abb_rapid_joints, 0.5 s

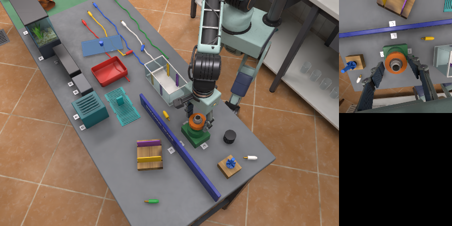R joints 7 39 34 73 -21 74 -140, 594 132 126, 0 0 -100, -23 -97 0, 68. Torso joints 293. Base. Camera 1028 313 963, -41 -29 -86, -56 83 -1
MoveAbsJ [7.1,39.1,33.9,72.8,-21.3,74.2,-140.4], vmax, fine, tool0;
g_MoveTo 67.5;
Set_torso [293.2];
Set_base [0.0,0.0,0.0];

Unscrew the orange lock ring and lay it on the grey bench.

MoveAbsJ [3.9,37.9,28.1,72.7,-17.5,73.8,-116.0], vmax, fine, tool0;
g_MoveTo 67.2;
